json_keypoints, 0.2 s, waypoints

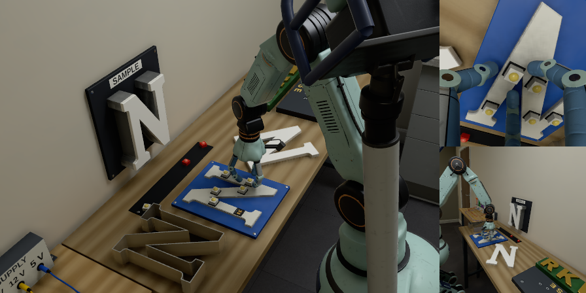R 321 -188 893, 1 2 -100, 15 99 2, 42, tips 0 -29 146, 25 14 146, -25 14 147. Base. Camera -49 793 1798, 34 -72 -60, -92 -39 -5
{"arm": {"points": [320.1, -190.1, 1012.8, 316.4, -218.9, 892.3, 325.4, -157.5, 893.3], "thumb": [0.0, -29.0, 146.2], "index": [25.5, 14.3, 146.5], "middle": [-25.0, 14.3, 146.6]}, "base": [0.0, 0.0, 0.000]}

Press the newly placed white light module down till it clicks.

{"arm": {"points": [321.3, -175.0, 1024.0, 317.5, -205.3, 903.9, 326.5, -143.9, 904.1], "thumb": [0.0, -29.4, 146.2], "index": [25.8, 14.9, 146.5], "middle": [-25.2, 14.3, 146.6]}, "base": [0.0, 0.1, 0.000]}
